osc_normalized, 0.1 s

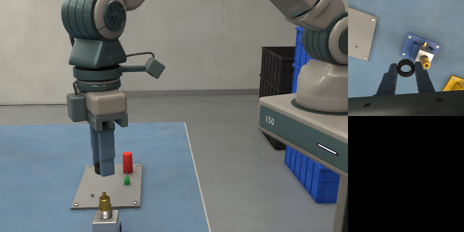R 630 144 139, 1 0 -100, -9 100 0, 29. Camera 733 704 395, -35 -88 -31, -93 37 0

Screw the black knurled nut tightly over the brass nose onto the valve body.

[0.015, 0.087, -0.018, -0.008, -0.003, 0.222, 0.99]
